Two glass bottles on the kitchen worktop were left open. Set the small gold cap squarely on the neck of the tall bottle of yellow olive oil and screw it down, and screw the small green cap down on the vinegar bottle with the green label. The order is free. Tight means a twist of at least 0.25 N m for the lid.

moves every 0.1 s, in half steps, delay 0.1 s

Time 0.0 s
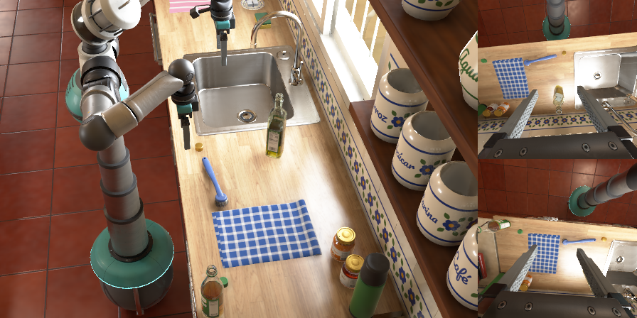C546 R463793558501600500482500598080e414749515 L488779636500600500482500598080e441732682

hold
R502500499
R508498494502504499500
R519494484504510496500
R530492474507516492500e495514494
R539492462508522489500e491518491
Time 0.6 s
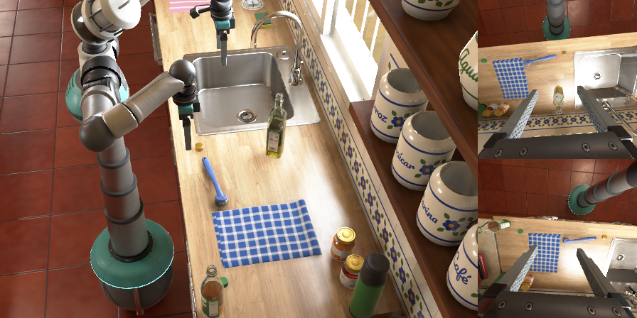C546 R465793556502600501485499599080e414750514 L488779636500600500482500598080e441732682

R548492449510526488500e493524490
R556492434512532487500e496532488
R559496417513538487500e496536488
R557504404514542488500
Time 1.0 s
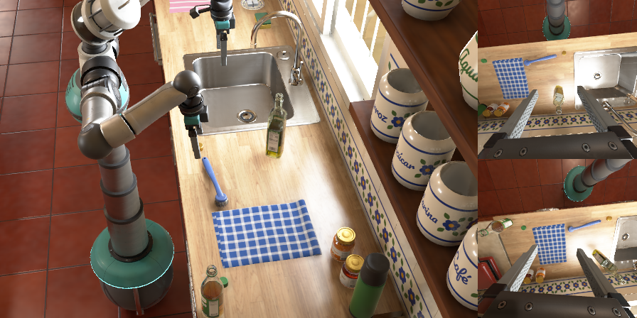C546 R475791546511599508504491600080e413756512 L488779636500600500482500598080e441732682

R552514398513544489500
R548526391510546493500e507544492
R541538386510546497500e517548494
R534552385510546502500e523544497
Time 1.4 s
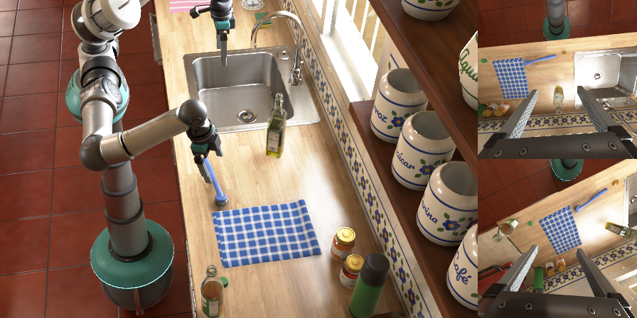C546 R487793524522597513534480592080e413764510 L488779636500600500482500598080e441732682

R526562386507546505500e526540498
R515568396503542510500e529536504
R507568407502540513500e532532506
R499568418498538514500e533526508
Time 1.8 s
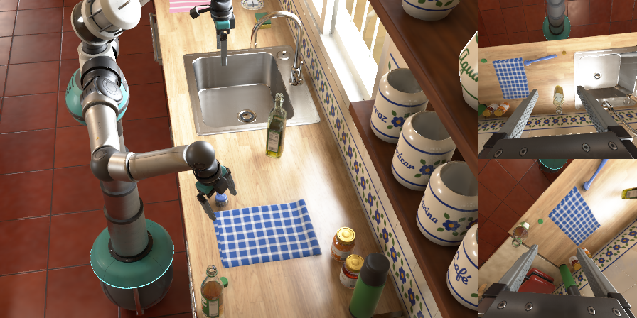C546 R492807498522597512566476572080e421775511 L488779636500600500482500598080e441732683

R495566427496534515500e534518510 Le500498500
R488558436496530518500e535512512
R485544447493526517500e536508513 Le499498498
R482538455493522517500e532506511
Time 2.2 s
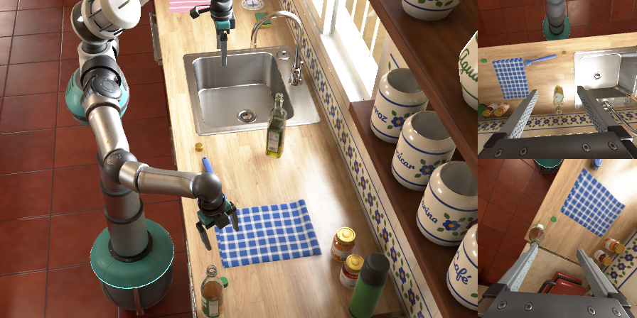C546 R491821483513599507583485553080e428778513 L488779636500600500482500598080e441731683

R483528462492520515500e528502511
R484520468493516513500e522498509
R486514476494512510500e517498507
R487508482495510507500e513498507 Le499500498
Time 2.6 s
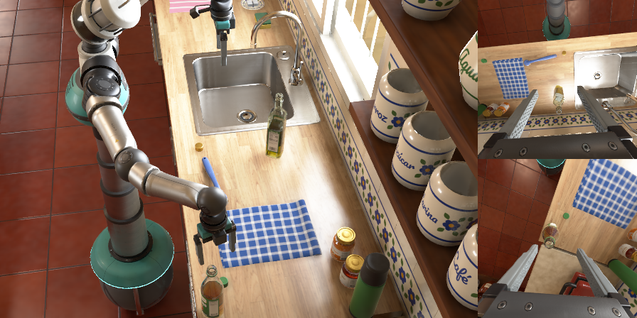C546 R487827475503600502591496542080e433778515 L488779636500600500482500598080e441731683

R493504490498506505500e509500504
R496502496499502503500e505500502
Re500500500
hold
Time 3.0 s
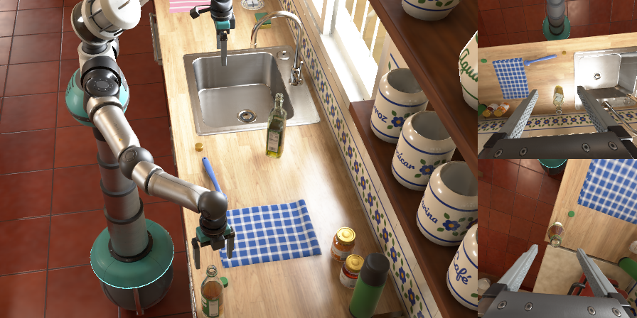C546 R485828473500600500592500538080e435778516 L488779636500600500482500598080e440731682

hold
R497508499500500500470
R496520500
R493536499
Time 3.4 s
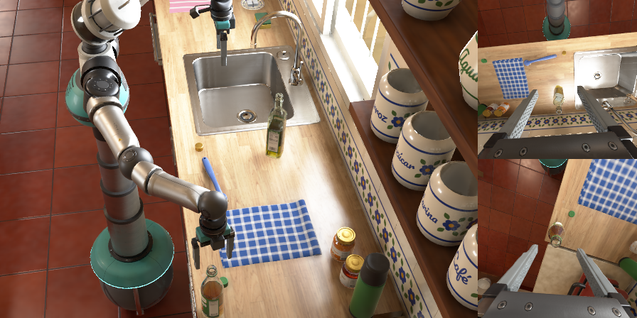C546 R485829473500600500592500538074e433779515 L488779636500600500482500598080e440731682

R492548497
R493552499
R496550500
R500538500
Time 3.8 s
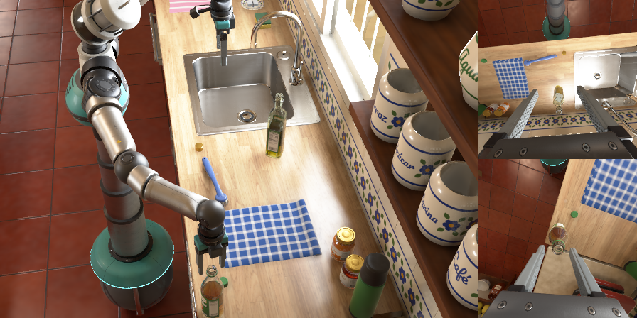C546 R484837473500600500592500538050e431781514 L488779636500600500482500598080e440731682

R501524502
R501510502
R499502498
hold
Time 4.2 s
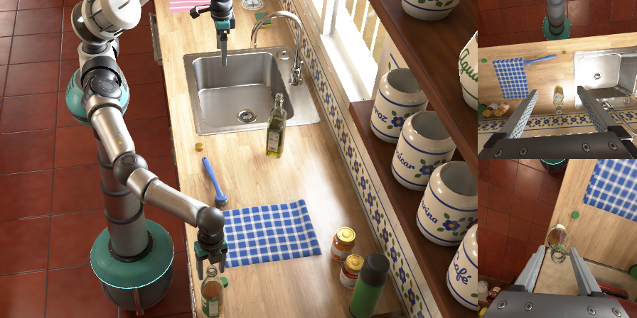C546 R484843473500600500592500538050e431782514 L488779636500600500482500598080e440731682

R500500500500500500460
R500500500500500500460
R500500500500500500460
R500500500500500500463
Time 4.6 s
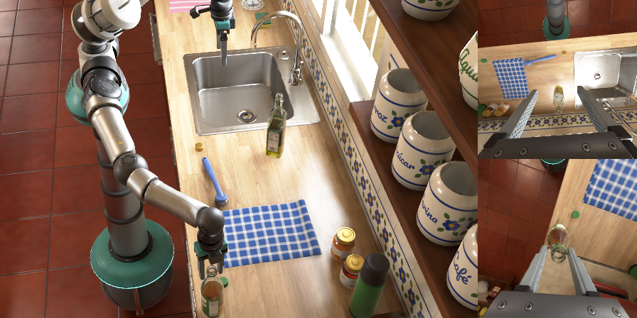C546 R484843473500600500592500538037e431783514 L488779636500600500482500598080e440731682

hold
hold
hold
hold
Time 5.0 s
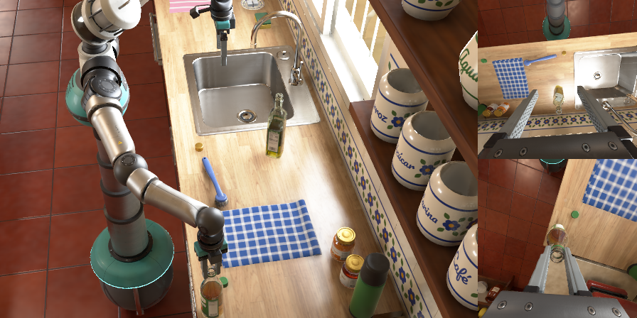C546 R484843473501600500592499539026e431782514 L488779636500600500482500598080e440731682

R498490501
R496476506
R496458524
R496450545
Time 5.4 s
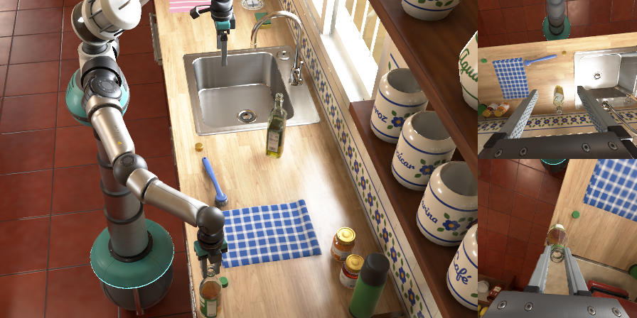C546 R484841474499600500592501538026e428781513 L488779636500600500482500598080e440731682

R491458572
R487478591
R483492605
R482496607
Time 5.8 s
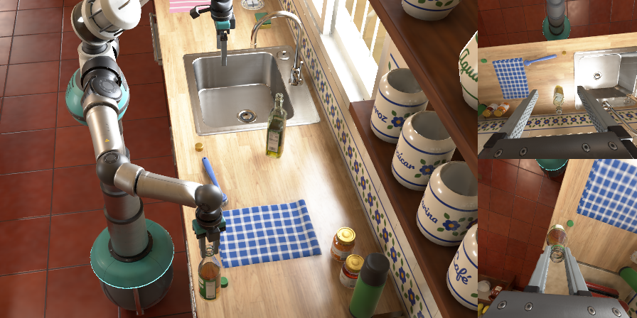C546 R482835489500600499592500538025e416775509 L488779636500600500482500598080e441731682

R483494609
R485494608502500499500
R484496606e487498497
R486494606e497504499
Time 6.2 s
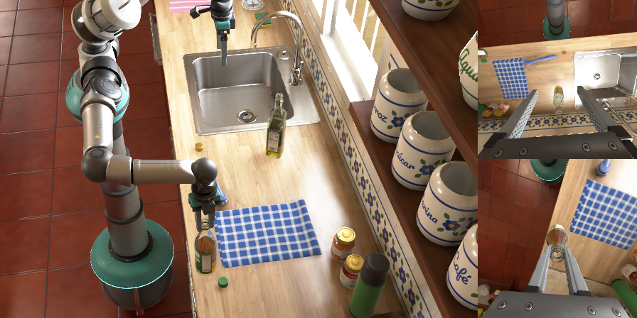C546 R478835512500600499592500538025e411772509 L488779636500600500482500598080e441731682

R487496603e504506500
R487502594
R489516572
R494530550
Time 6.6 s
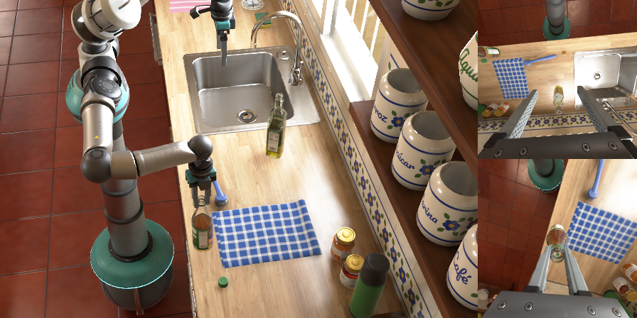C546 R475835531500600500592500538025e412773509 L488779636500600500482500598080e441731682

R495530530
R496520515
R498512505
R499508503
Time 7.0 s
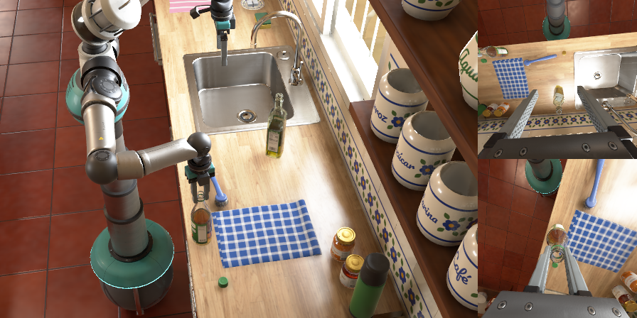C546 R474842538500600500592500538025e414775509 L488779636500600500482500598080e441731682

R500502500
R500500500
hold
hold
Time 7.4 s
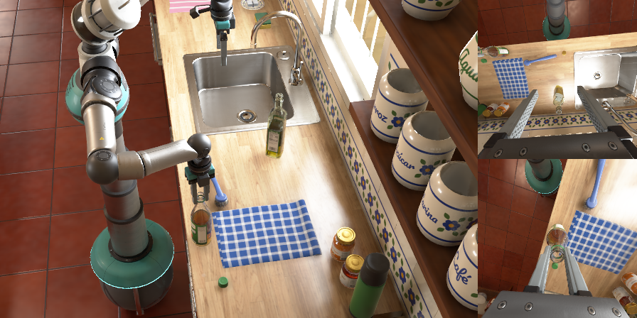C546 R474843539500600500592500538025e415775509 L488779636500600500482500598080e440731682

R500496500
hold
hold
hold
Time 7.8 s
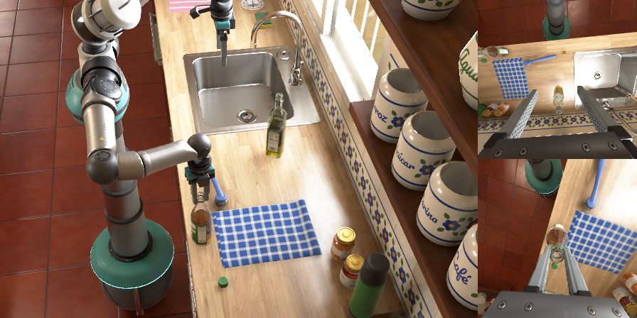C546 R474843539500600500592500538025e415775509 L488779636500600500482500598080e440731682

R500500500500500500525 L496512487493492499470
R500498500 L492528466486482498500
R500484500 L487550442475470499500
R501466497 L483564421466462499500
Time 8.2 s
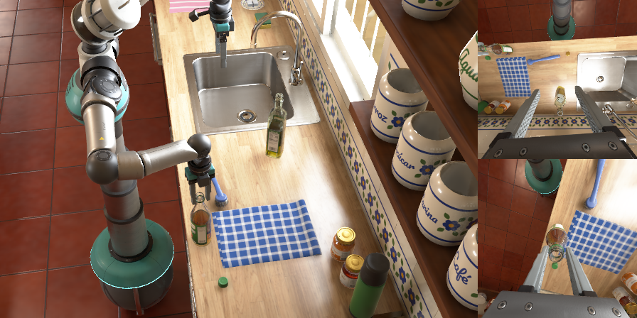C546 R474843539500600500592500538043e415775509 L487783631501600493473507596062e441733685

R507448487500494500500 L479572410458454501500
R513446471500490500500 L478576406455452504500e507520523
R521494449500484500500 L479578403453452510500e511522513
R530550431500480500500 L479578401453454513500
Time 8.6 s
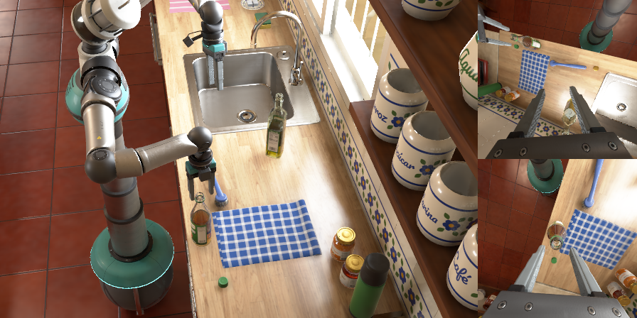C546 R476833535500600500590500543050e414774509 L483799612507594465443532576050e443737689

R535580422500476500500 L479576401452456515500
R535582422500476500500 L478574402452458520500
R532584421500476500500 L476576402451460522500
R534584420500476500500 L479576403450462525500
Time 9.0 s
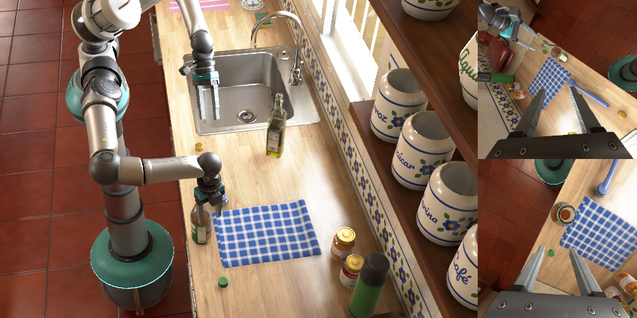C546 R482847520500600501583500556050e417776510 L479813594511580441422543544050e447742687

R533584423499476498500 L479574403450466529500
R531586428499476498500 L479572405450468529500e531554406
R527582442497476499500 L480570407449472532500e538598428
R521576456497480499500 L488566408450474534500
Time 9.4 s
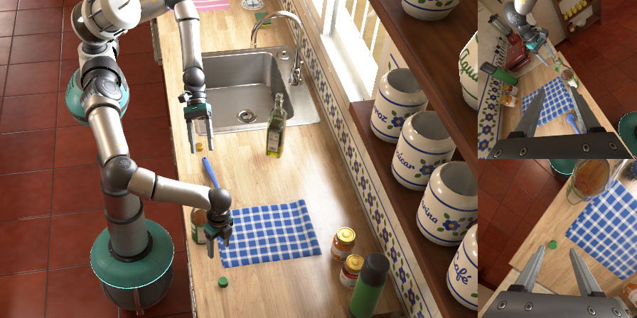C546 R490866502500600501570500571050e429787514 L473831570516554417405532503050e455755666

R513558476499484498500 L490556413452480533500
R505540488500490500500 L494542420457484530500
R503518496 L497526441467488523500
R500506500 L503514461479494515500e487598502
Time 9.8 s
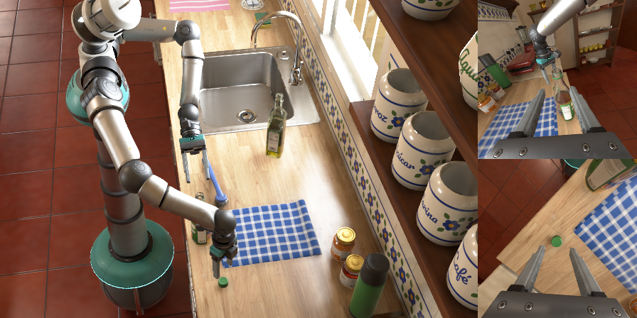C546 R492877497500600500563500578050e433792517 L472841554518530406402509484050e458781663

L504506480488498508500e490562507
L504502496496498502500e496524504
hold
hold
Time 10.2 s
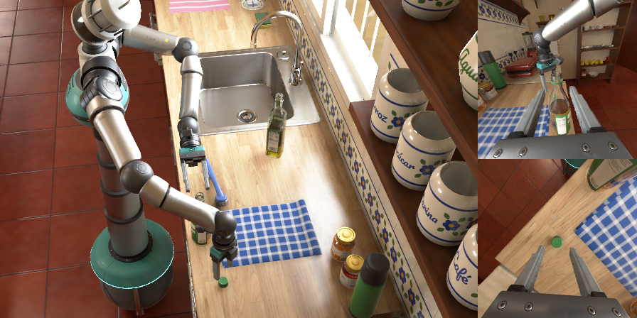C546 R492878497500600500563500578050e433793517 L472843549519522404402500480050e456794663

R500510500 L504506487e495518494
R499522498 L509512473e488536486
R499538498500498500500 L511516454e484542468
R501550497 L513516445
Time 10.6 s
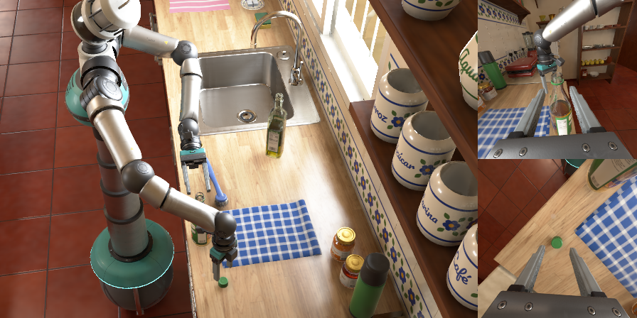C546 R492880497500600500563500578050e434794518 L473844546519522404402500480050e455798662

R500554496 L511512450
R499550498 L510508466
R500538500 L505504484
R498524501
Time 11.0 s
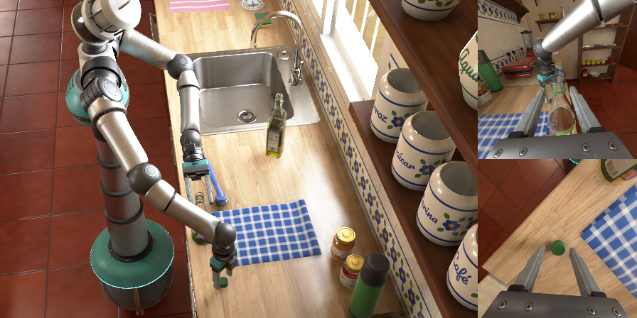C546 R492892496500600500562500578050e439802523 L475847536519522404402500480050e451805653

R500510500
hold
hold
R500500500500500500460 L500500500500500500460
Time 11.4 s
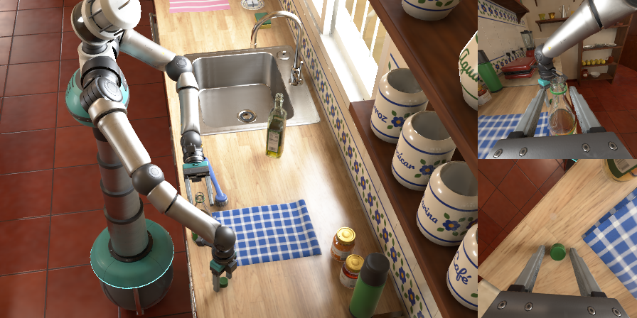C546 R492894496500600500562500578050e439803524 L475847536519522404402500480050e451805653

R500500500500500500460 L500500500500500500460
R500500500500500500460 L500500500500500500460
R500500500500500500462 L500500500500500500463
hold
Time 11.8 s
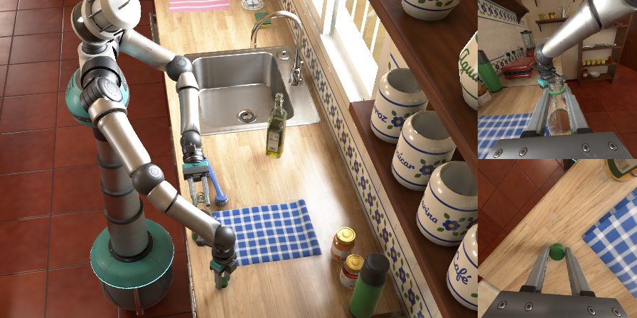C546 R492894496500600500562500578031e439803524 L475847536519522404402500480027e451805653

hold
hold
hold
R500480500
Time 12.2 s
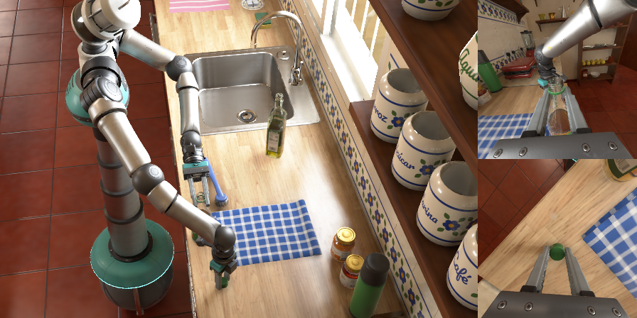C546 R492894496500600500562500578030e439803524 L475847536519522404402500480027e451805653

R501456502
R496424511499496498500
R490402525500490496500
R480392541499484494500
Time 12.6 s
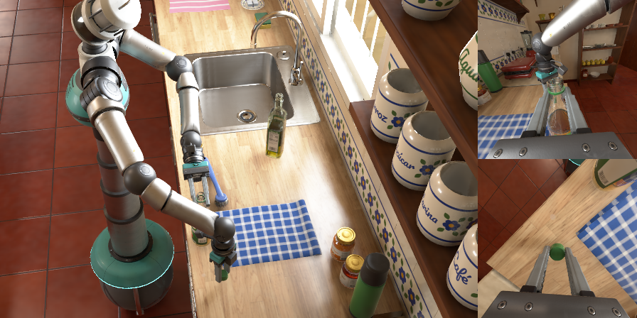C546 R491879499502600499560500580030e431792516 L475847536519522404402500480027e451805653

R477390556501478493500
R475390562499476494500
R475390562499476494500
R476388563499476494500
